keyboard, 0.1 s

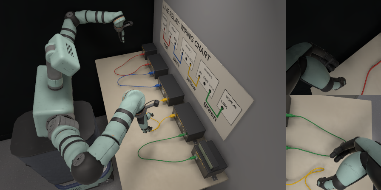R 32 732 454, 44 72 53, -16 65 -75, 46, tips 13 10 104, 17 69 105, 4 69 105. L -151 745 1147, 16 96 -23, 33 -27 -90, 24, tips 12 -21 104, 17 -58 105, 4 -58 105. Base. Camera 926, -1 76 65, 100 1 0

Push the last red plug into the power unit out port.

esc
